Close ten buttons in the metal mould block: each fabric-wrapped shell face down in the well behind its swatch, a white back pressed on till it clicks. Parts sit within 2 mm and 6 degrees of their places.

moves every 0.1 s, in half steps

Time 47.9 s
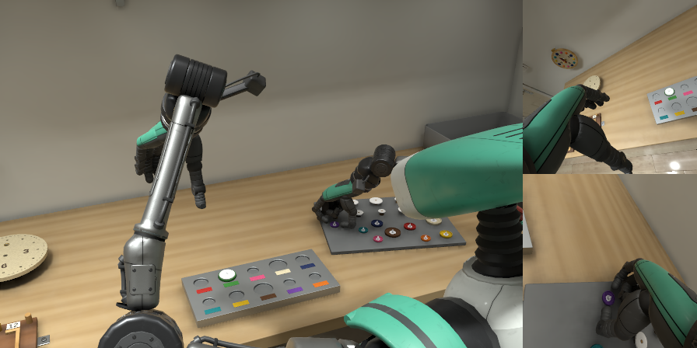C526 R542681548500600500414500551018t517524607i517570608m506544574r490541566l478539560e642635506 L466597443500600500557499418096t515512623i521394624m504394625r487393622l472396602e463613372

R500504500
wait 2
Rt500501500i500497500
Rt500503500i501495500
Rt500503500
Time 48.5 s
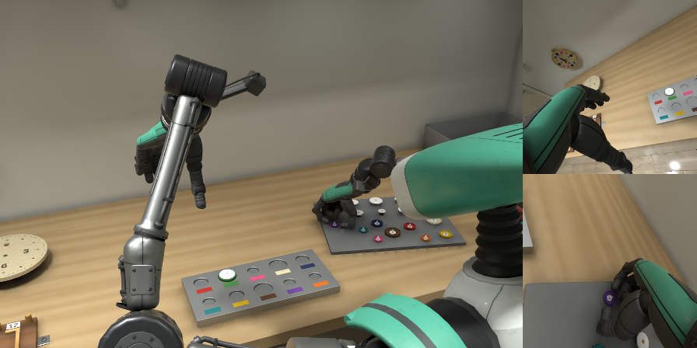C526 R542682548500600500414500551015t517525606i517567607m506544574r490541566l478539560e642635506 L466597443500600500557499418096t515512623i521394624m504394625r487393622l472396602e463613372

Rt500503500i500495500
Rt500503500i500495500
Rt500503500
Rt500499500i500499500
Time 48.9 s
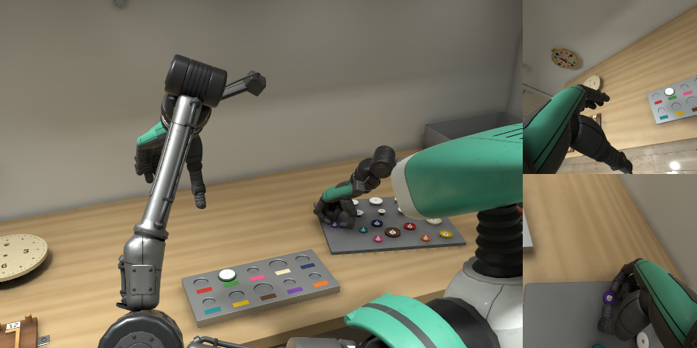C526 R542682548500600500414500551010t517528607i518563608m506544574r490541566l478539560e642635506 L466597443500600500557499418096t515512623i521394624m504394625r487393622l472396602e463613372

Rt500501499i500498499m500500498r500500499l501501498
Rt500502498m500500497r500500497
Rt501504499i501496499m500500497l501500497
Rm500500497r500500497l501500497
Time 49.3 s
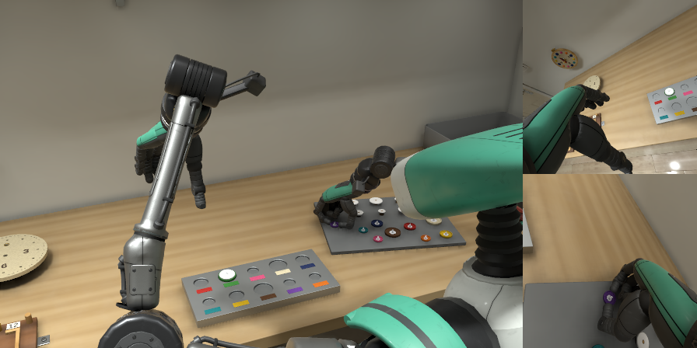C526 R542682548500600500414500551010t517529606i518562607m506544572r490541564l479540558e642635506 L466597443500600500557499418096t515512623i521394624m504394625r487393622l472396602e463613372

Rm500500497r500500497
Rt500503499i500496499m500500497l500500498
Rm500500497r500500497l500500498
R500492500m500500497l500500498
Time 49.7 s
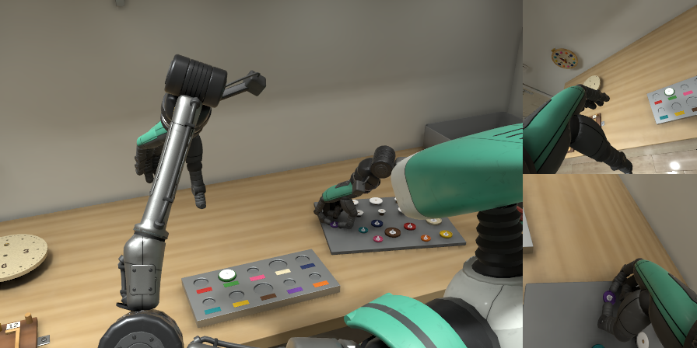C526 R542682548500600500414500551008t518530606i518562608m506544568r490541561l479539555e642635506 L466597443500600500557499418096t515512623i521394624m504394625r487393622l472396602e463613372

R500484500
R500476500i501496498m500501498r500501498l500501499
R500476500e500484500
R500486500500506500500
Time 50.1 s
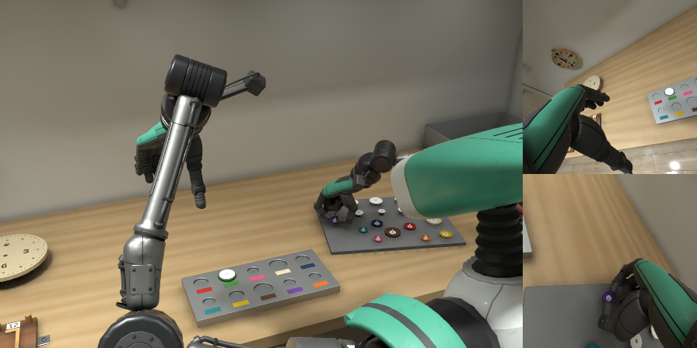C526 R542678548500600500414500551008t518530607i518561607m506545565r490541558l478540553e642634506 L466597443500600500557499418096t515512623i521394624m504394625r487393622l472396602e463613372

R501500503500512500500
R502508501500514500500
R500508500500512500500
R500504500500508500500
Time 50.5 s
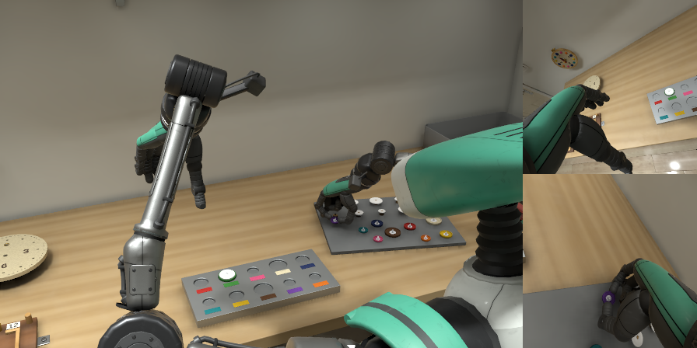C526 R543679549500600500419500558008t518530607i518561607m506545565r490541558l478541553e642633506 L466597443500600499557499418096t515512623i521394624m504394625r487393622l472396602e463613371

hold
hold
R500504500
R500510500
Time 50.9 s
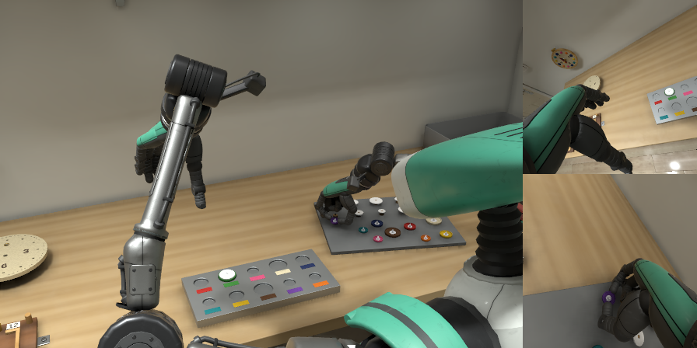C526 R543679549500600500420500560008t518530607i518561607m506545565r490541558l478541553e642633506 L466597443500600500557499418096t515512623i521394624m504394625r487393622l472396602e463613371

R500512500
R500510500
R500506500
R500504500i500498500r500501500
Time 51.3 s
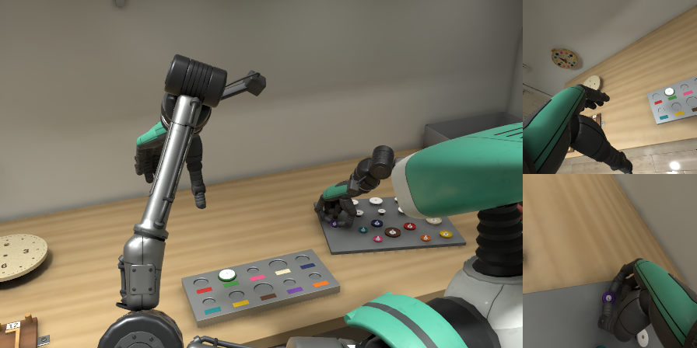C526 R543681549500600500420500560008t518530607i518561607m506545565r490541558l478541553e642634506 L466597443500600500557499418096t515512623i521394624m504394625r487393622l472396602e463613371

Rt500501500i500499500
Rt500499500i500501500r500499500
Rt500498500r500499500
Rt500497500i500502500
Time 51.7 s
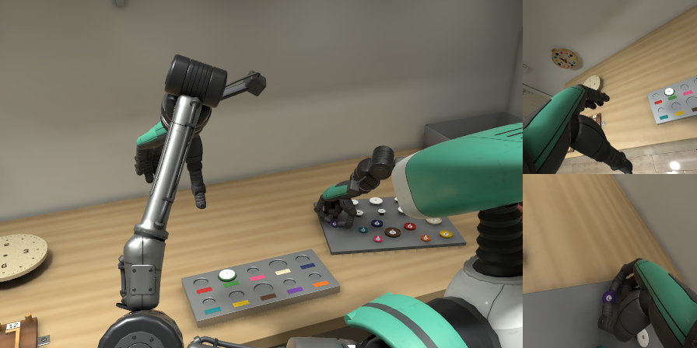C526 R542681549500600500420500560009t518530606i518562607m506545565r490541558l478541553e642634506 L466597443500600500557499418096t515512623i521394624m504394625r487393622l472396602e463613371

Rt500497500i500502500
Rt499494501i499506500m500500501r500500501l500500501
Rt499495500i499506500m500499505r500500502l500499504
Rt499497500m500500506r500501504
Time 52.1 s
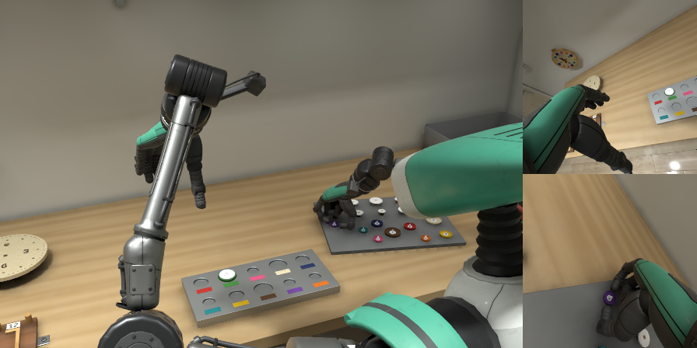C526 R542682549500600500420500560017t517524607i517568607m506544567r490541559l478540554e642634506 L466597443500600500557499418096t515512623i521394624m504394625r487393622l472396602e463613371

Rm500500506r500500504l501499504
Rt500501500m500499504r500500504
Rm500499503
Rr500500502l500500502
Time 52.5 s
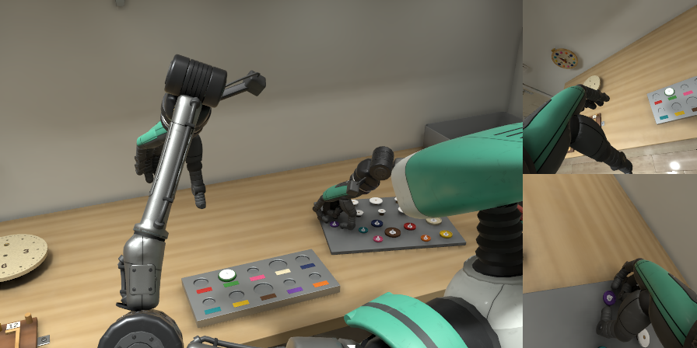C526 R542682549500600500420500560018t517524607i517570607m506543574r490541564l479539559e642634506 L466597443500600500557499418096t515512623i521394624m504394625r487393622l472396602e463613371

hold
Rr500499501
Rr500499501
hold
R501498498
R501492498
R500486500
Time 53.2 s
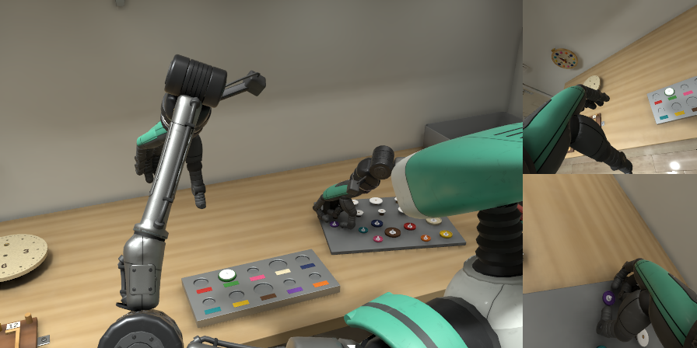C526 R543681549500600500420500560018t517524607i517570607m506543574r490540566l479539560e642634506 L466597443500600500557499418096t515512623i521394624m504394625r487393622l472396602e463613371

R500480500
R501478498
R503482499
R502488501
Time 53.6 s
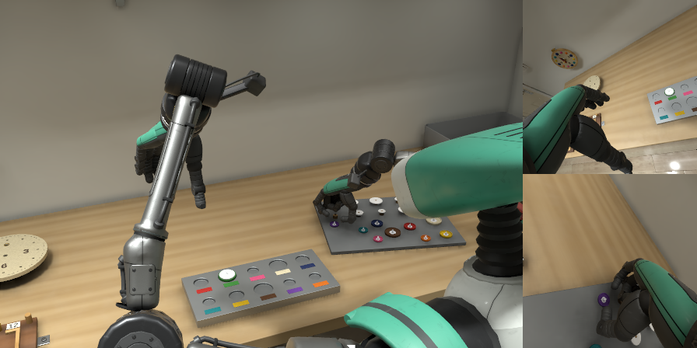C526 R543677549500600500420500560018t517524607i517570607m506543574r490540566l479539560e642633506 L466597443500600500557499418096t515512623i521394624m504394625r487393622l472396602e463613371

hold
hold
hold
R498508499
R497518501
